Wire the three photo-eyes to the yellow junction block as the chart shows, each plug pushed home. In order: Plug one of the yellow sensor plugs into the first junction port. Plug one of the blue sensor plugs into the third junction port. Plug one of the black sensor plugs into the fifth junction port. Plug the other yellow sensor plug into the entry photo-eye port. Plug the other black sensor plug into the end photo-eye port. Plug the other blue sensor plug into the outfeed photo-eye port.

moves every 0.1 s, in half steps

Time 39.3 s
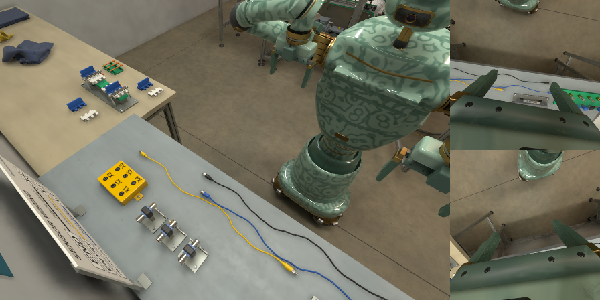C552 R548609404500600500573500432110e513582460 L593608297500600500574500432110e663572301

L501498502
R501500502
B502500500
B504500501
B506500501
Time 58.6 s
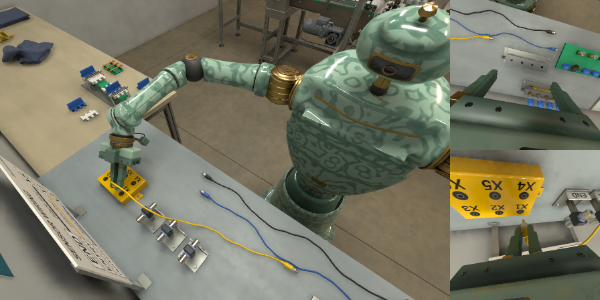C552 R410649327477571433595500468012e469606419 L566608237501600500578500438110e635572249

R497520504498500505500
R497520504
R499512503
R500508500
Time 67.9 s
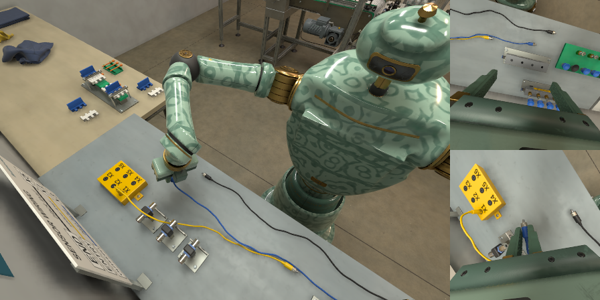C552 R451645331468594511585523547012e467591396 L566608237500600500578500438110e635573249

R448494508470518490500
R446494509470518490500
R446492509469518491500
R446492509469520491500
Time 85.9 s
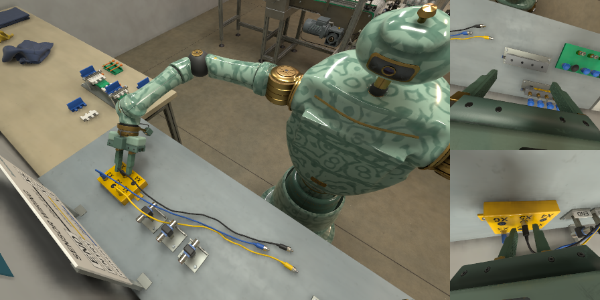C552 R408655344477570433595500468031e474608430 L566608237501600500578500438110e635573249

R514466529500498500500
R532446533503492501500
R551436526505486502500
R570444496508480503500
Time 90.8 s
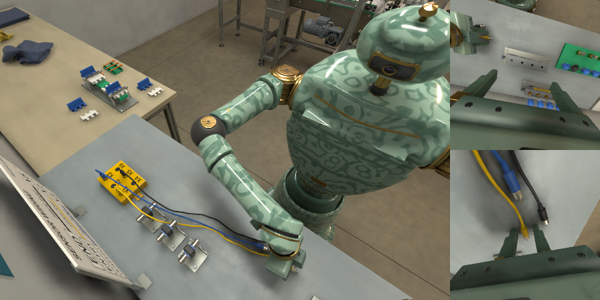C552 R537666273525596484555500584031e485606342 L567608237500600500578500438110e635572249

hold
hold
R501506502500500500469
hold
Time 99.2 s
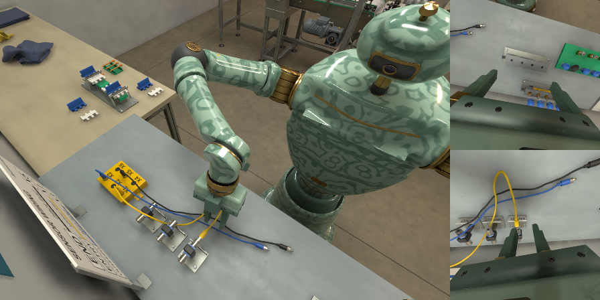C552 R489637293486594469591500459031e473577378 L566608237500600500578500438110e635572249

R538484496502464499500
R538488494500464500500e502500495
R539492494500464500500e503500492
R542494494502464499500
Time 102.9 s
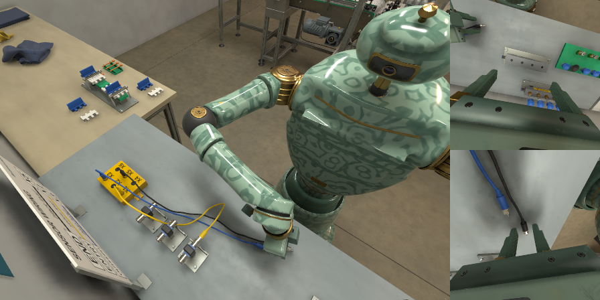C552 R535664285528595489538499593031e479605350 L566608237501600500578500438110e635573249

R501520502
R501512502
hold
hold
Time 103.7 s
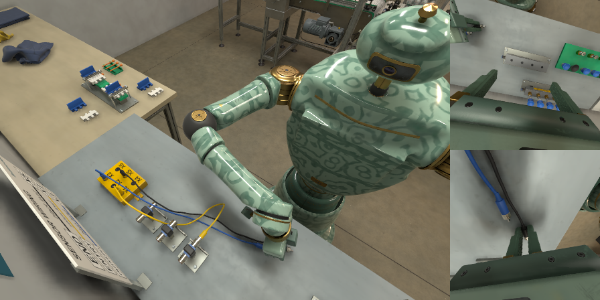C552 R535667285527596489538500592012e479607349 L566608237501600500578500438110e635573249

hold
R496492506500504500500
R487476513502510499500
R471454522500516500500
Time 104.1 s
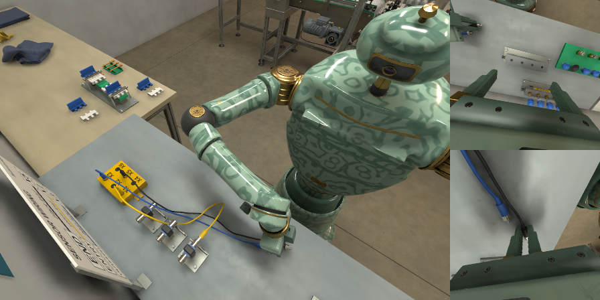C552 R533663287527595488543500590012e478605351 L566608237500600500578500438110e635573249

R456436529500526500500
R447436533500532500500
R446448534501534502500
R447464533503536501500
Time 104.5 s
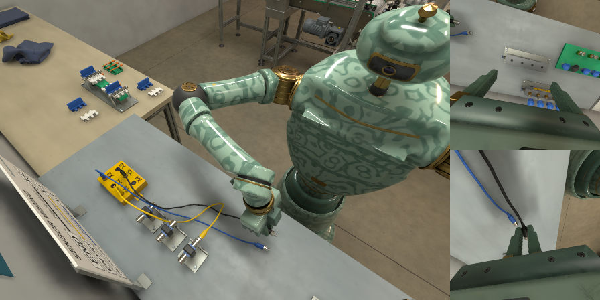C552 R522651294523595481563500577012e472596364 L566608237500600500578500438110e635573249

R448476531502536499500
R450484530500536500500
R450490530501536502500
R450494530501536502500
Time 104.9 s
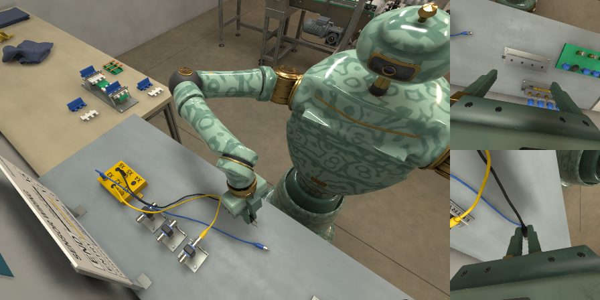C552 R510648300517596476582500557012e468593376 L566608237500600500578500438110e635573249

R452498529500536500500
R452498529500536500500
R452500529501536502500
R451498527501536502500
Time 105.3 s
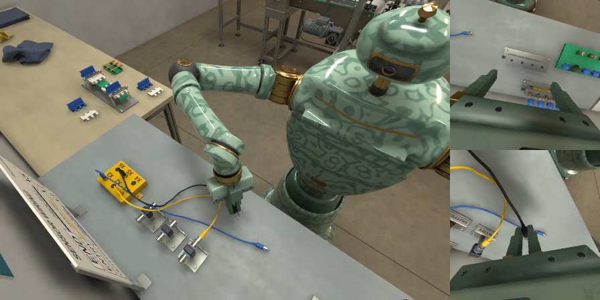C552 R500648306510595472595500533012e467593387 L566608237500600500578500438110e635573249

R452498529500536500500
R450498530500536500500
R450498530501536502500
R453500531501536502500
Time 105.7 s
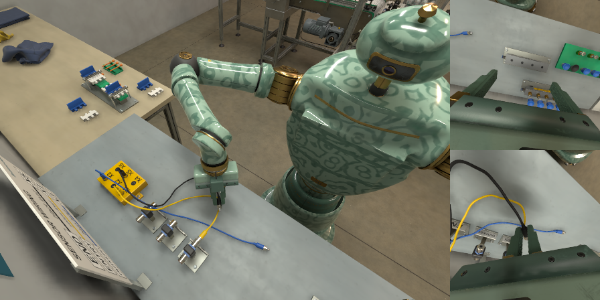C552 R489648313502595470600500505012e466593397 L566608237500600500578500438110e635573249

R452500529500536500500
R450498530500536500500e504498534
R451498532501536502500e505494531
R450498530501536502500
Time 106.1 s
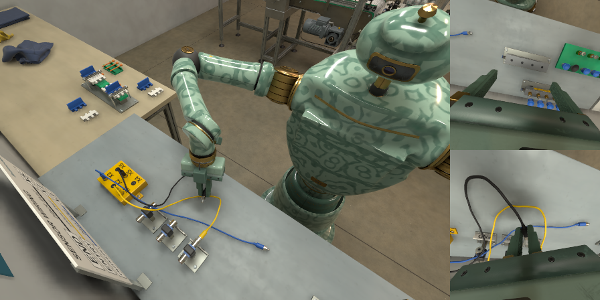C552 R479648319495595471598499481012e467593405 L566608237500600500578500438110e635573249

R450498530501534502500
R448500526500536500500
R443504520500536500500
R438506511501534502500
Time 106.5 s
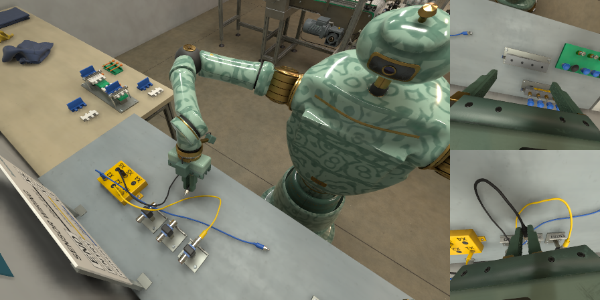C552 R466648325487596474588499453012e468595411 L566608237500600500578500438110e635573249

R436510501501532502500
R443510493500526500500
R458510488500518500500
R474506489499510503500
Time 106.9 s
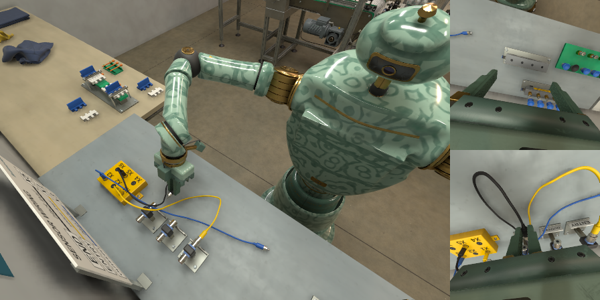C552 R454651323483596477579499438012e467595408 L566608237501600500578500438110e635573249

R485504492
R491502496500502500500
hold
hold
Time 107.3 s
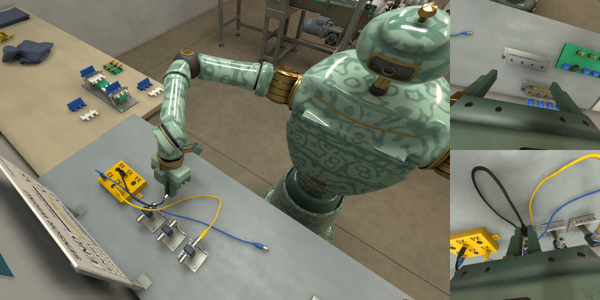C552 R452652322482596477578500437012e467595406 L566608237501600500578500438110e635573249

hold
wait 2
R492498497
R484498495
R484498495
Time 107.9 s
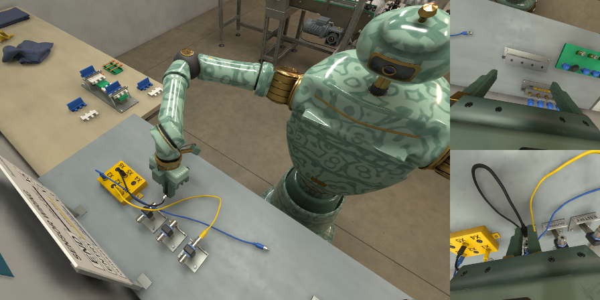C552 R451651321482596477578500437012e467595406 L566608237501600500578500438110e635573249

R487498497
R491498496
R493500495
R494500492
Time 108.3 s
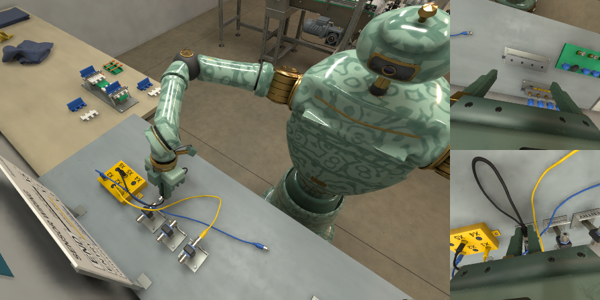C552 R448651320482596477578500437012e467595404 L566608237501600500578500438110e635573249

R495498491
R494498492
R495498494
R495498494
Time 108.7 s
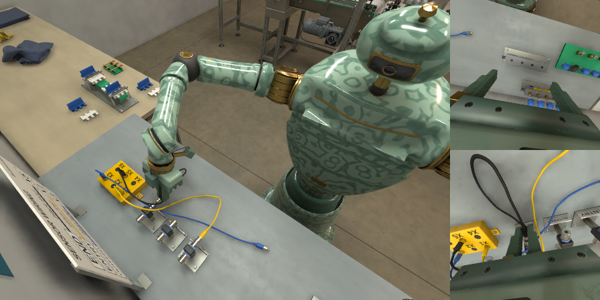C552 R447652319482596478578500437012e466595402 L566608237500600500578500438110e635573249

hold
hold
hold
R495498489496500502500
R489498483
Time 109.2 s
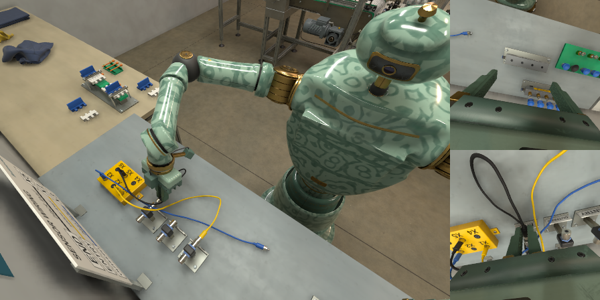C552 R447652318482596478578500437012e466595402 L566608237500600500578500438110e635573249

R488498481
R487498479
R489498483
R490498485
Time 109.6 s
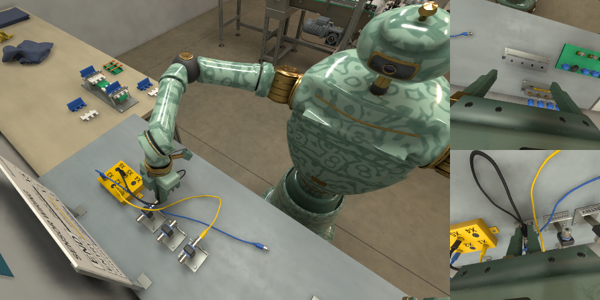C552 R446652318483596478578500437012e466595400 L567607237500600500578500438110e635573249

hold
hold
R495498491
R500498496
R504498498
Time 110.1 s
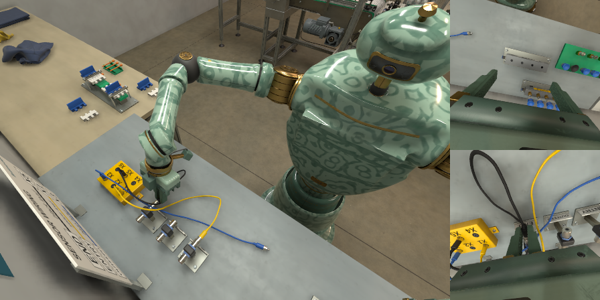C552 R446652318482596478578500437012e466595401 L566608237501600500578500438110e635573249

R505496502
hold
hold
hold
R507496501501498497519
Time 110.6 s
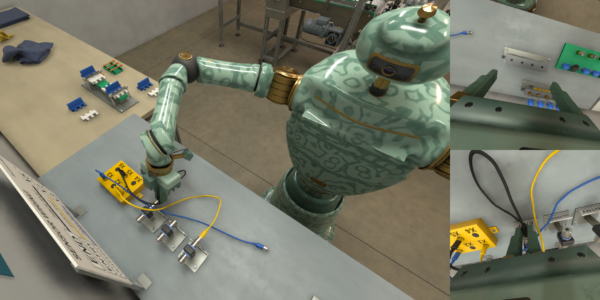C552 R446652318481595477578500437012e466595402 L566608237501600500578500438110e635573249

hold
R503496501500500500500
hold
R502488504
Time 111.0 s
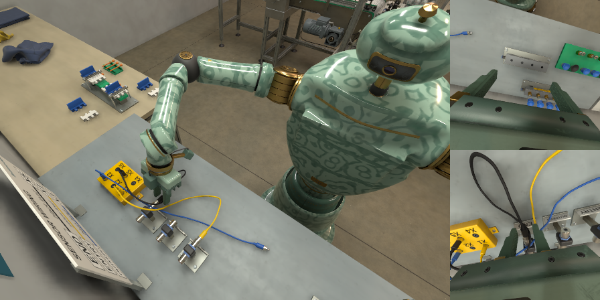C552 R446651318482596477578500437031e466595401 L566608237500600500578500438110e635573249

R507468510500498500500
R521448510500490500500e505478513
R534434505500478500500e509472513
R543440496500470500500
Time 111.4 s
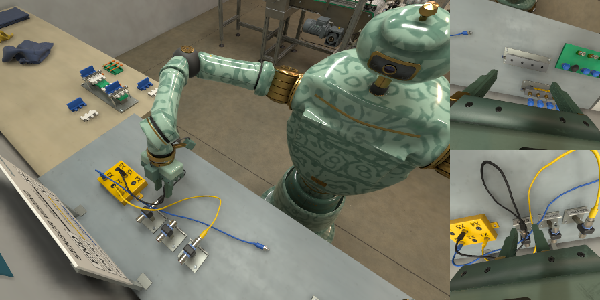C552 R451641319484596475583500444031e467591404 L566608237500600500578500438110e635572249

R547460487500466500500
R548478480500464500500
R549486477500464500500
R551490476499464498500
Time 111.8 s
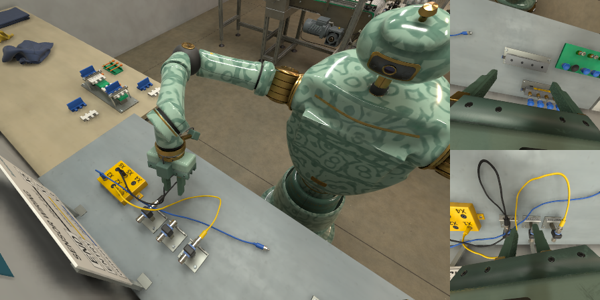C552 R461635315490595472595500467031e468589402 L566608237501600500578500438110e635572249

R551494476501464497500
R549496477500464500500
R549496477500464500500
R549496477499464498500
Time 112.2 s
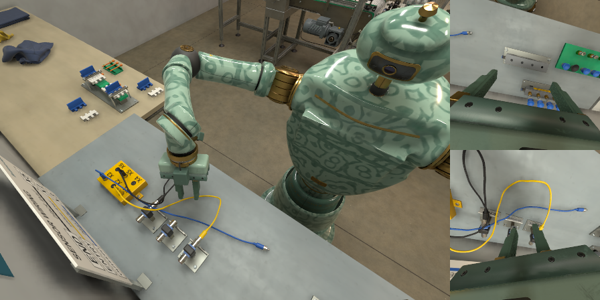C552 R471634310498596471600500494031e467589397 L566608237501600500578500438110e635572249

R551498476499464498500
R549498477500464500500
R549498477500464500500
R551498476499462498500
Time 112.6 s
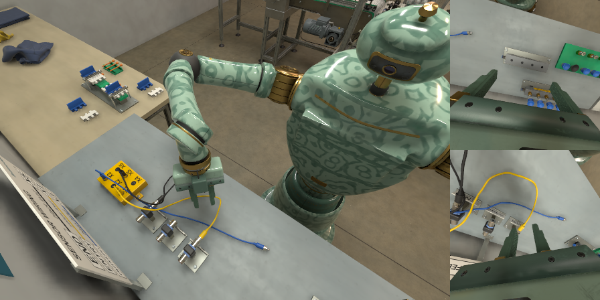C552 R482634304506596472598500522031e467589391 L566608237501600500578500438110e635572249

R549498477499464498500e503496467
R550500479500464500500e505494466
R550502479500464500500
R549504477499464498500
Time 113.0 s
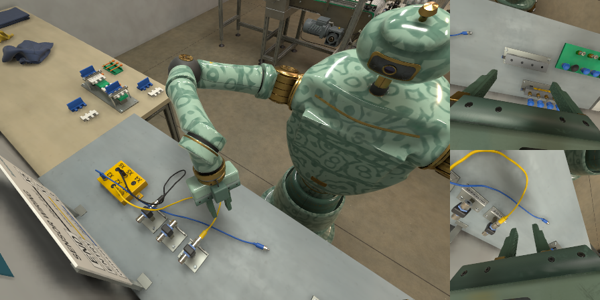C552 R493634299514596475588500548031e468588383 L566608237501600500578500438110e635572249

R547506478499464498500
R548512480500464500500
R548516480500464500500
R547522478499464498500
